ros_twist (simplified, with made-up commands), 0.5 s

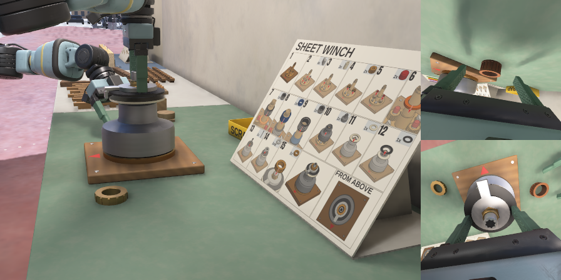R 584 -17 974, -1 0 -100, 0 100 0, 88. L 579 205 846, 35 -61 -71, 86 50 -1, 105. Base. Camera 459 -929 1110, 29 92 -27, 96 -29 1

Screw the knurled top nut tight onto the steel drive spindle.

right_twist: {linear: {x: -0.034, y: -0.081, z: 0.097}, angular: {x: 0.00, y: -0.01, z: 0.05}}
right_gripper: {position: 0.088}
left_twist: {linear: {x: 0.000, y: 0.000, z: 0.000}, angular: {x: 0.00, y: 0.00, z: 0.00}}
left_gripper: {position: 0.105}
cmd_vel: {linear: {x: 0.000, y: 0.000}, angular: {z: 0.000}}
